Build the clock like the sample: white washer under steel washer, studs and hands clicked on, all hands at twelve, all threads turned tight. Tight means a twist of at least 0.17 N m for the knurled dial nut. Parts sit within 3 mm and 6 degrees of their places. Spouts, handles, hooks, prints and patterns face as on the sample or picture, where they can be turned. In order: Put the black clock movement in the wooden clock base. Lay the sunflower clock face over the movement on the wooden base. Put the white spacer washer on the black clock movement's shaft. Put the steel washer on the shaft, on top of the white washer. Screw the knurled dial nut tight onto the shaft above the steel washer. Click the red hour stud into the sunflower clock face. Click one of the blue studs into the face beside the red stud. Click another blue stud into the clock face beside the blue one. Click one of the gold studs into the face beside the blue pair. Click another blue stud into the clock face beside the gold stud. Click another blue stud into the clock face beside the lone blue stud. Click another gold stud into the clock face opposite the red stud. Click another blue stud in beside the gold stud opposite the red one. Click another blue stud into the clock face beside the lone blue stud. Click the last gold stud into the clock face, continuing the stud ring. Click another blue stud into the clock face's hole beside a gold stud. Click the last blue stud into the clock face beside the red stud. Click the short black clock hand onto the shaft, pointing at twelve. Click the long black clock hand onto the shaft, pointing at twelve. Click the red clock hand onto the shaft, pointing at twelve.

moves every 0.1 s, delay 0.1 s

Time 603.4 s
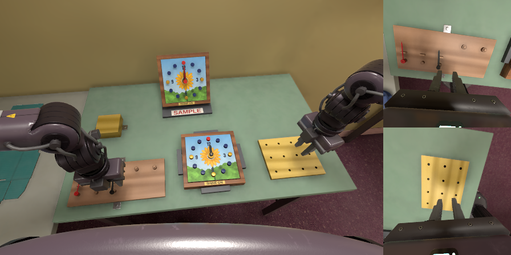C556 R589639322500600500530500405023e625546263 L436647294500600500599500514025e373547267 E500556

L493521498e499513497
L499513500
hold
hold
L500499498
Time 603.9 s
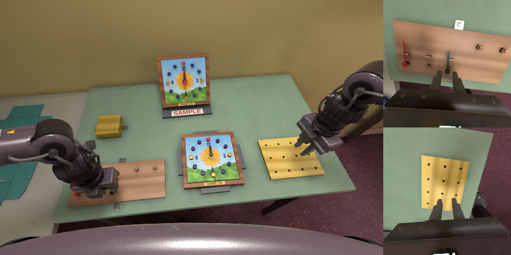C556 R589640322500600500530500405023e625547263 L432655293500600500599500514025e372552266 E500556

hold
hold
L500500500
hold
L501500499
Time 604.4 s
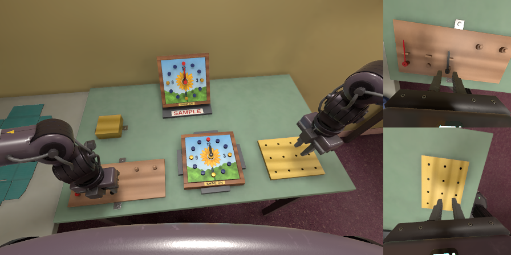C556 R589640322500600500530500405023e625547263 L433655293500600500599500514025e372552266 E500556

hold
hold
hold
L499505499500499500500
L498511499
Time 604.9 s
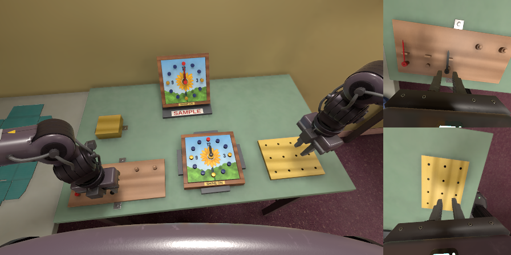C556 R589640322500600500530500405023e625547263 L433656293500600500599500515025e373552267 E500556

L499511499
L500508500
L500504499
L499501499
hold
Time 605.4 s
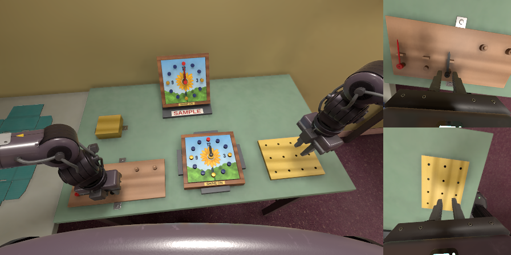C556 R589640322500600500530500405023e625547263 L432660293500600500599500515025e373553268 E500556

hold
L500500499500500500475
hold
hold
hold
hold
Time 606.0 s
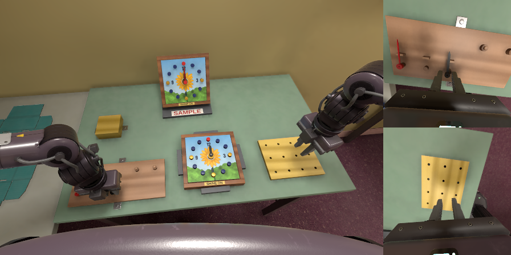C556 R589640322500600500530500405023e625547263 L432660293500600500599500515015e373553268 E500556

hold
hold
hold
L500488499
L501476500
L506468501
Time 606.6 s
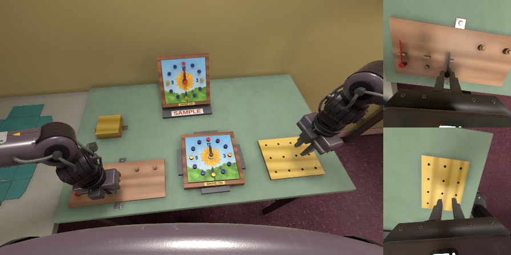C556 R589640322500600500530500405023e625547263 L433655293500600500599500515012e372552266 E500556

L514466504
L528475510500501500500
L541486515e530490552
Re499497502 L547493517500501500500
L548496518500501500500
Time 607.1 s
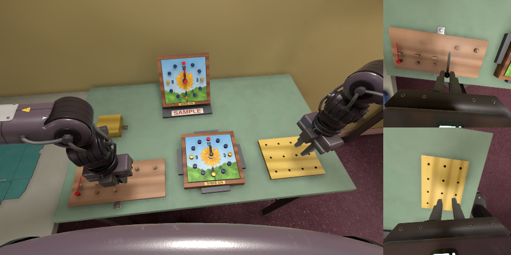C556 R589640322500600500530500405023e625546263 L450643300500600500599500514012e384546285 E500556

L548497516500502500500
L547498516
L547497517500501499500
L547497517500501499500e548490527
L547497517501501499500e551487523
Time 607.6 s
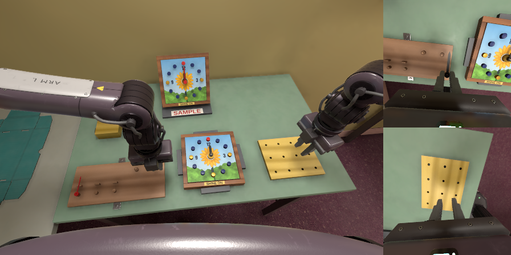C556 R588640322500600500530500405023e625546263 L476642309500600499599500512012e409545305 E500556

L547497517501502500500
L546498517
L546497517500501499500e544501510
L546497517500501499500e548492506
L544499516e548493503
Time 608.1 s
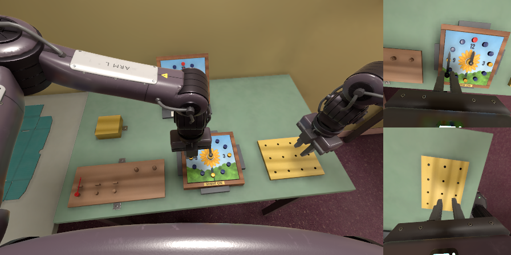C556 R588640322500600500530500405023e625546263 L503641319500600499600500509012e436542312 E500556

L537505513e540503501
L527511510e532508499
L514515506e520509499
L504514502e509511500
L499508499
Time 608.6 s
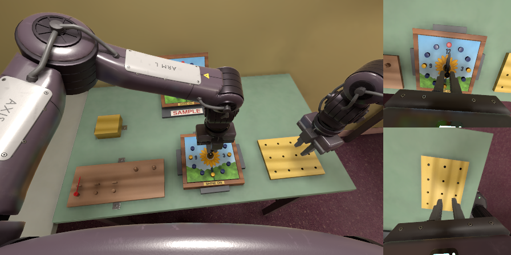C556 R588640322500600500530500405023e624546263 L516647324500600500600500509012e450546312 E500556

L498503498
hold
hold
hold
hold
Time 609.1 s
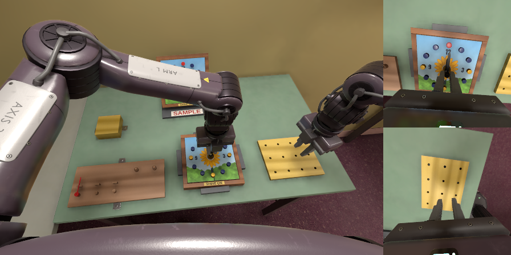C556 R588640322500600500530500405023e624546263 L516648324500600500600500509012e450546312 E500556

L498499499
hold
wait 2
L499501498500501500500
L498503498
L498505499
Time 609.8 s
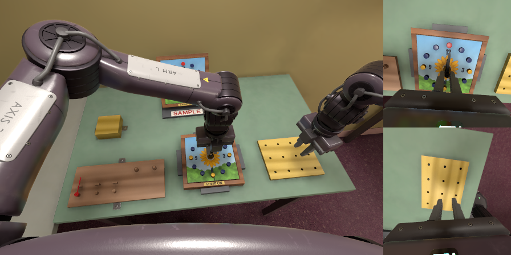C556 R588640322500600500530500405023e624546263 L515648324500600500600500508012e450547312 E500556

L499505499
L500504499
L499504499
L499504499
L499505499
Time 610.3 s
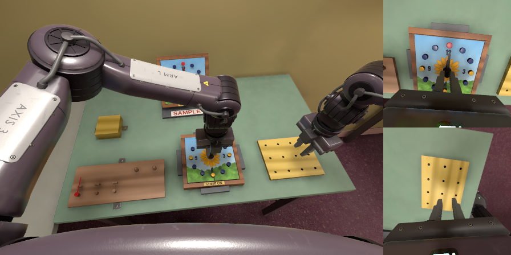C556 R588640322500600500530500405023e624546263 L515651324500600500600500508012e450548312 E500556

hold
hold
hold
L499505499
L499509499
L499512499
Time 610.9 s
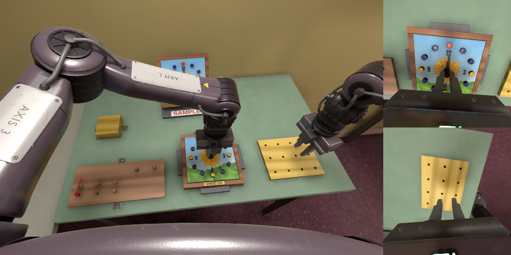C556 R588640322500600500530500405023e624546263 L516652325500600500600500508012e451549312 E500556

L499514499
L499516499
L499518499
hold
L499517499
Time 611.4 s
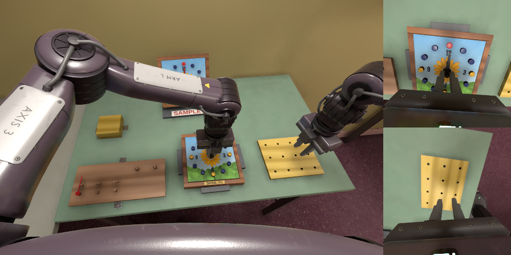C556 R588641323500600500530500405023e625546265 L516653326500600500600500508012e452550313 E500556

L499513499
L498508499
L499504499
L499501499
L499500499
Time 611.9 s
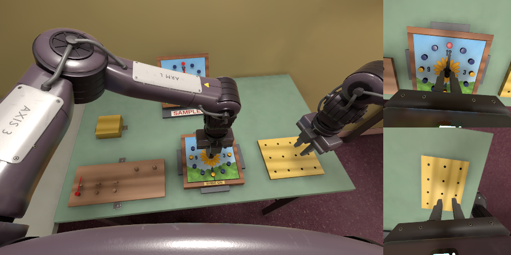C556 R588641322500600500530500405023e624546264 L516652325500600499600500508012e451549312 E500556

hold
hold
hold
L499500499501500500513
hold
hold
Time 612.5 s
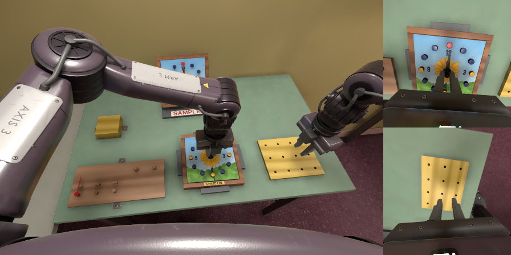C556 R588640322500600500530500405023e624546263 L515652324500600500600500508012e451549312 E500556

hold
hold
hold
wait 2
L497488498
L493477497
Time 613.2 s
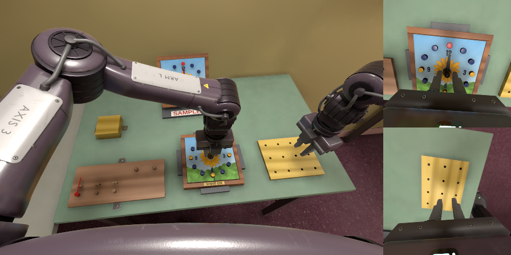C556 R588640322500600500530500405023e624546263 L515652324500600500600500508025e450549312 E500556

L478478493
L462485488
L452492486e455490498
L448498484499499500500e455491494
L447500484
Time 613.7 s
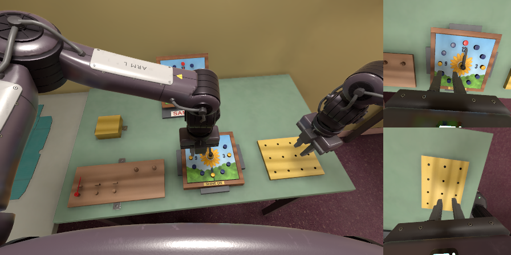C556 R588640322500600500530500405023e624547263 L498644319500600501600500508025e429542311 E500556

L447501483500499500500
L448500483500498500500
L447501483
L446501484e454496475
L446501484500499500500
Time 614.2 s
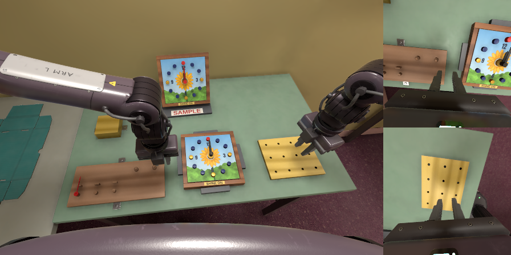C556 R588639322500600500530500405023e625546262 L472643311500600500599500511025e407540303 E500556

L446501484
L447501484500499500500e454508456
L447500484500498500500e455513448
L446500484
L447501484
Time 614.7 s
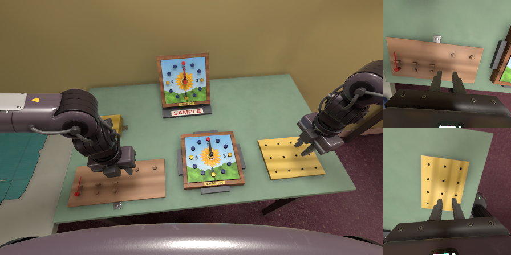C556 R589640322500600500530500405023e625546263 L440644302501600501599499513025e376544273 E500556

L447501484500499501500e474518437
L447501484500498501500
L449503483
L456510485
L465518489
